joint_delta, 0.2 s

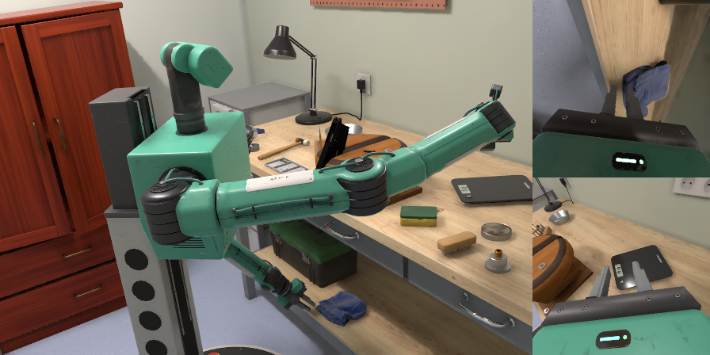R joints 94 -3 -82 39 -46 57 -56, 762 207 1033, 4 86 -50, 100 -5 0, 40. L joints -33 16 10 68 -21 4 -42, 216 509 277, 64 22 -74, 70 24 68, 17. Torso joints 498. Camera 521 -1220 1536, -22 90 -38, 98 19 -11

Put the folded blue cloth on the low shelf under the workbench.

L509496506492499502498497
